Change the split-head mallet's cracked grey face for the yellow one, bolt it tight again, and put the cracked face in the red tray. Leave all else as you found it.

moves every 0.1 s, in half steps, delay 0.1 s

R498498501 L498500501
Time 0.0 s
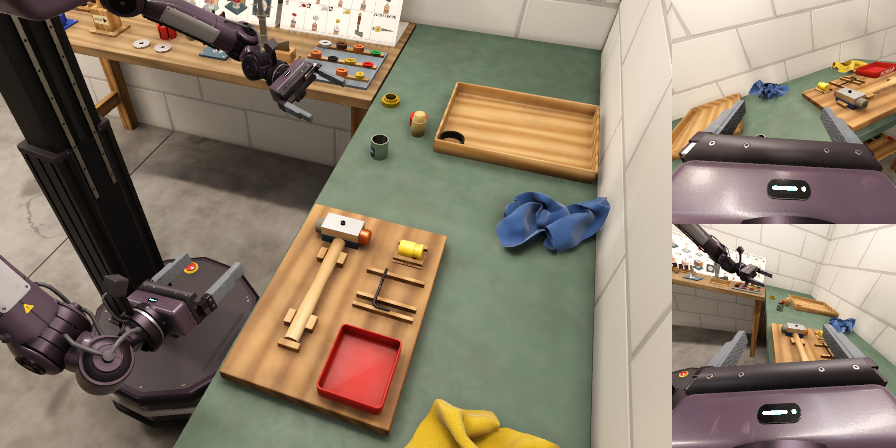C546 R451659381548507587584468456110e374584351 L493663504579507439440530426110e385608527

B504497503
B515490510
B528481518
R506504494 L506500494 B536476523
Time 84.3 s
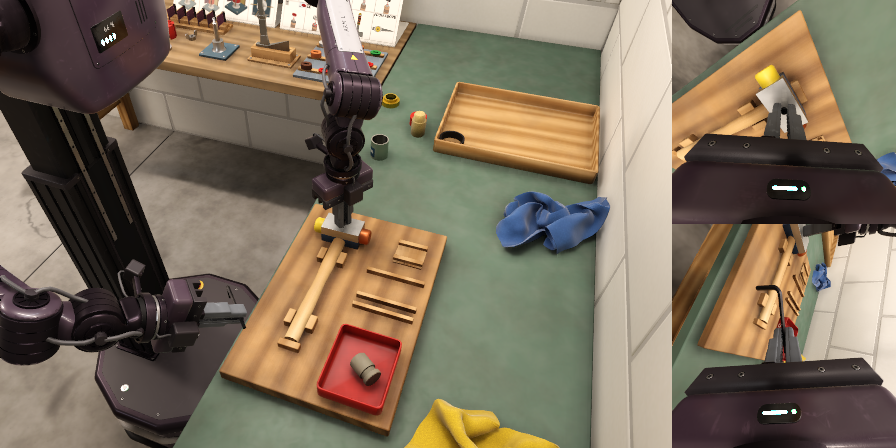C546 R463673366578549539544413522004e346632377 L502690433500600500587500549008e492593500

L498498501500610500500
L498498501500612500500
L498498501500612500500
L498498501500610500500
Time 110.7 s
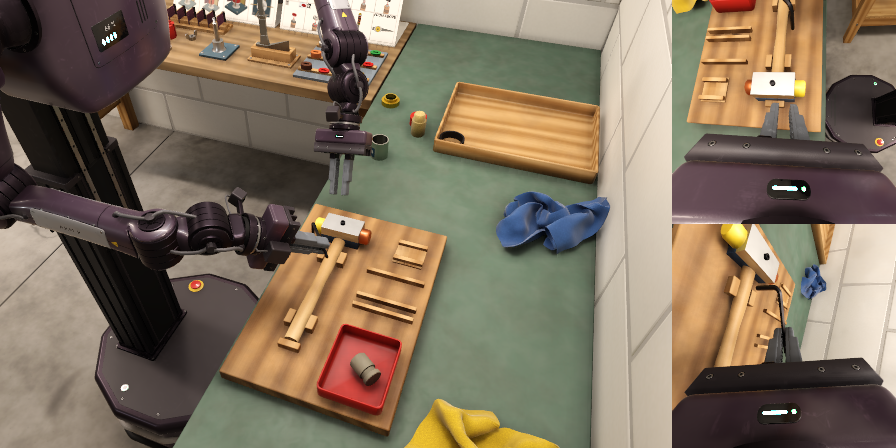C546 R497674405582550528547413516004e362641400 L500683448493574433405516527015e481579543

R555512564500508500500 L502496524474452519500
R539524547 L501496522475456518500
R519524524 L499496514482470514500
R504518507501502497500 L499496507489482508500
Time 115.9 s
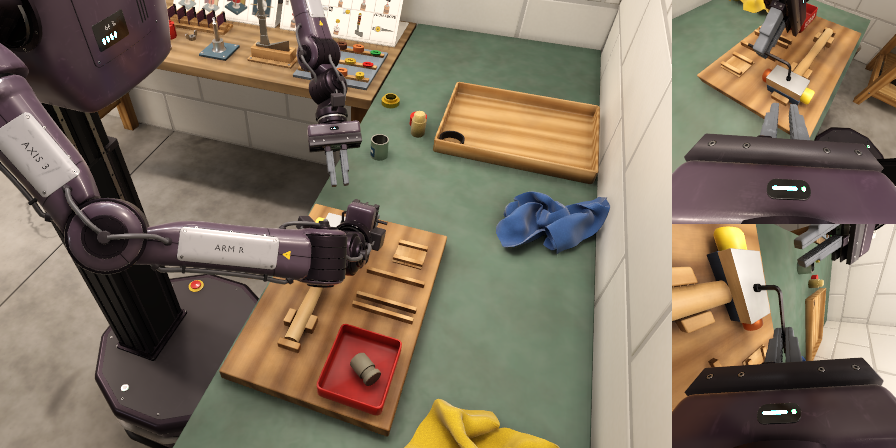C546 R517682429530547583517412544004e427622361 L501683453513558419401500485015e469584554

R498498496497502499500e509478479
R497500495497508499500e491496482
R494500489499516498500
R492500484500526500500
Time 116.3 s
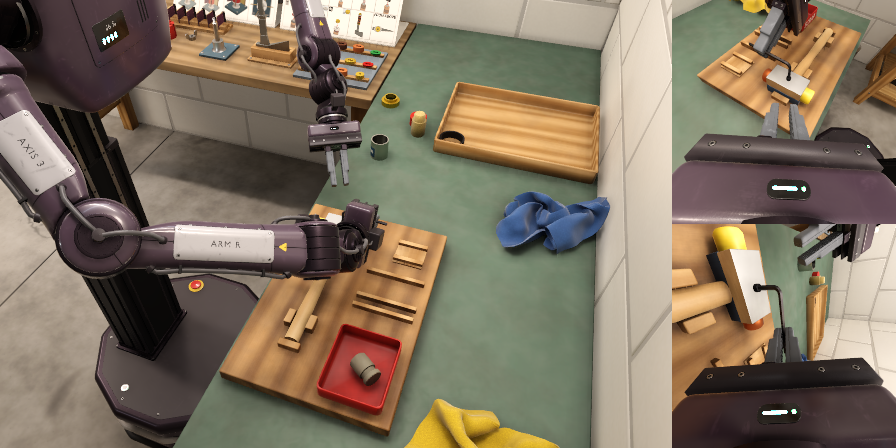C546 R517682428534548581519412544004e426619355 L501683454513558419401500485015e469584554

R490500481500534500500
R488498482499536498500
R487498480499536498500
R485500481500536500500
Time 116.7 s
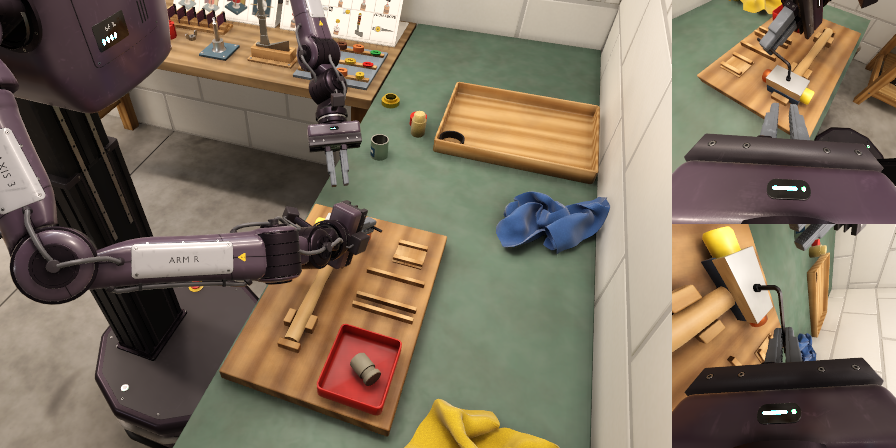C546 R516682424554548570529412538004e412625351 L500682453513558419401500485015e469584554

R486500482501536502500
R484500483500536500500
R483500484500536500500e454516507
R481500485501536502500
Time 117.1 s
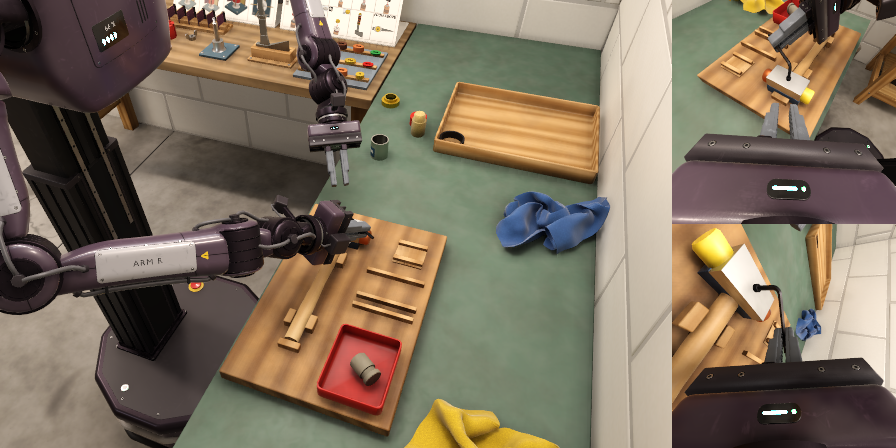C546 R513682421571547552538412528004e398631352 L501683454513558419401500485015e469584554

R479500486501536502500
R478500489501536502500
R478500489500536500500
R477500492500536500500
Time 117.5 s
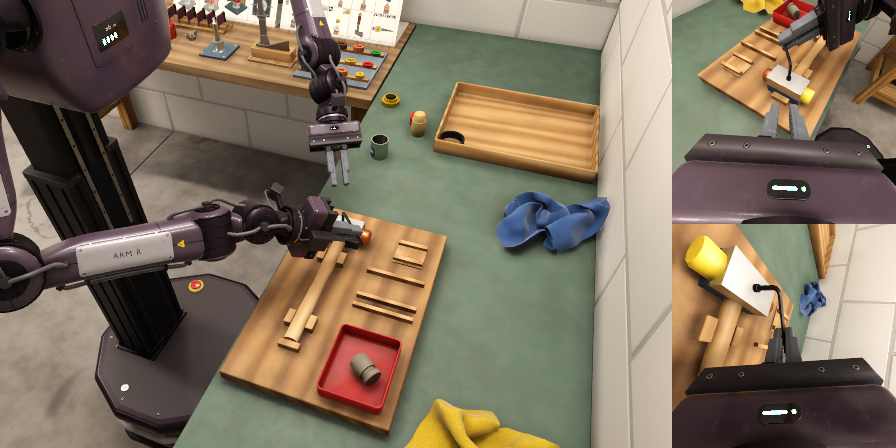C546 R509682418582548530545412517004e389634355 L501683454513558419401500485015e469584554

R477500494501536502500
R477500494503536501500e486520546
R475500495503536501500e491520550
R474500498501538502500e495520559
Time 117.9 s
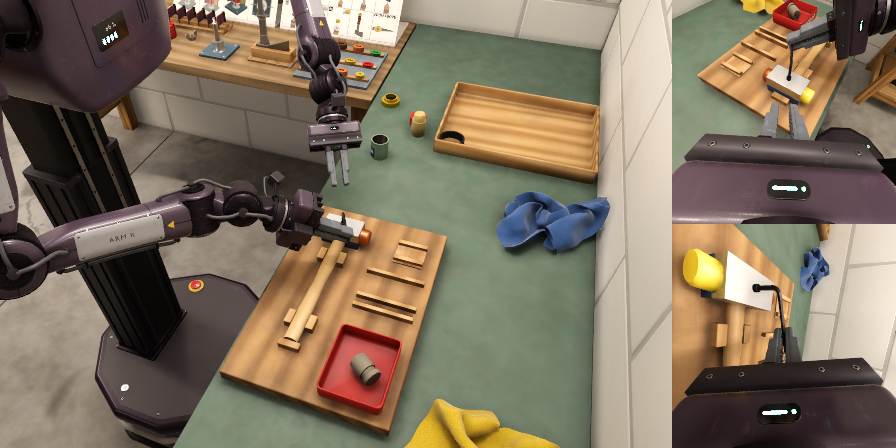C546 R505682417588547507547412504004e384639364 L501683453513558419401500485015e469584554

R475500500501538502500
R473500501503536501500
R472500503503536501500
R473500505503538501500
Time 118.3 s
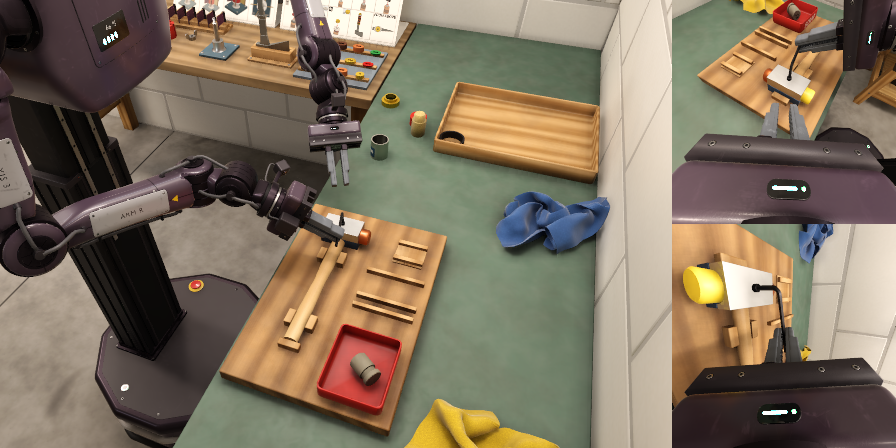C546 R501682417586548482547412491004e383643377 L501683454513558419401500485015e469584554

R473500505503538501500
R472500508503538501500
R473500510503536501500
R478500510504528500500
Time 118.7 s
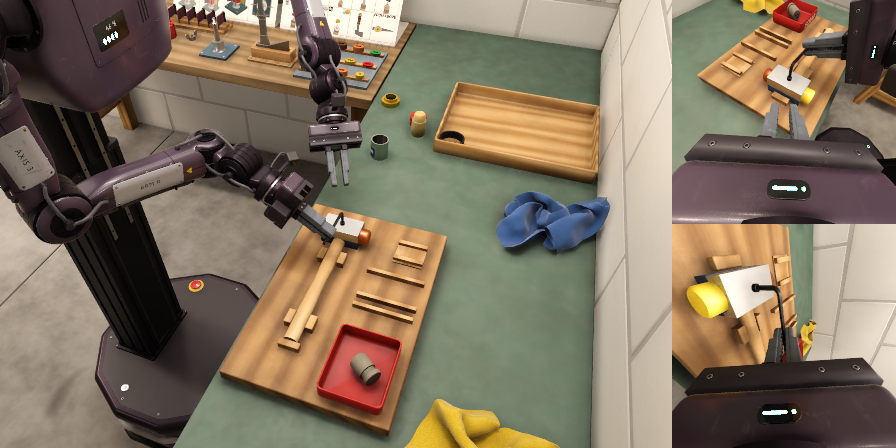C546 R497682417578547459542412479004e386644395 L501683453513558419401500485015e469584554

R484500508504518500500
R488498507e512496518
hold
hold
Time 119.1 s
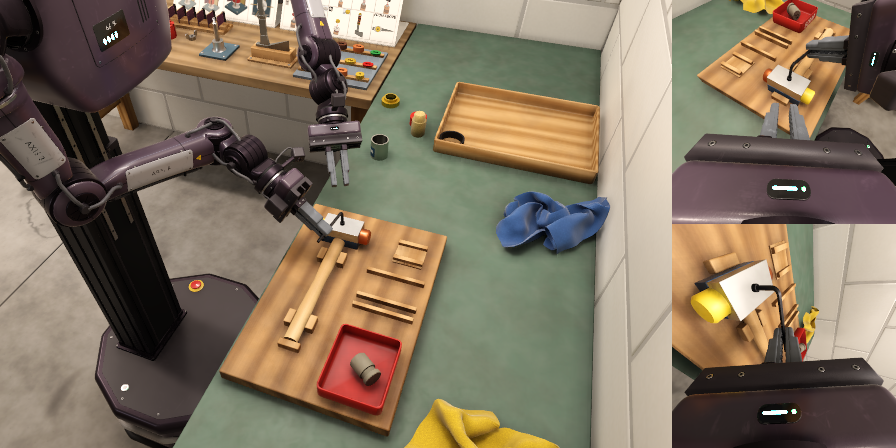C546 R495682418573548451540412474004e389643404 L501683453513558419401500485015e469584554

R491498505502502499500
hold
hold
R499498503503492501500e486502496 L495494507500496500510
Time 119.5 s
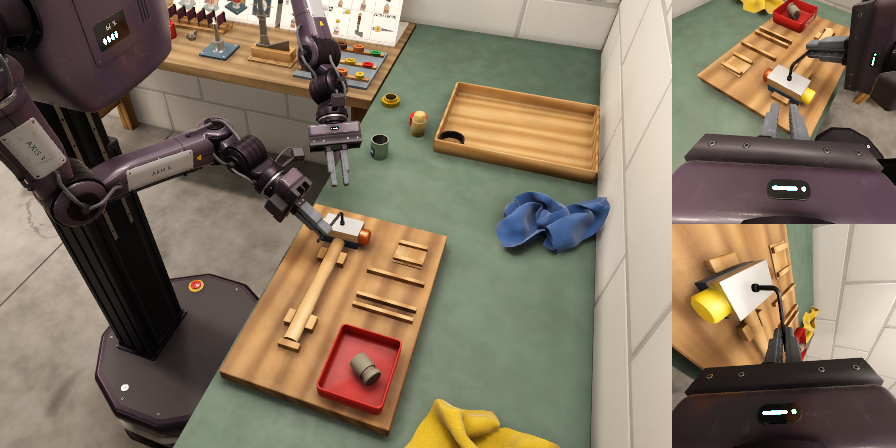C546 R495682418573547451540412475004e389643404 L501683453513558419401500485015e469584554

R504498500501482502500e474506482 L491490516501492502534
R506496499498478501500 L486484533503484501500
R510494497496478502500 L482478546505478502540
R507494496498486501500 L478476557506472503540
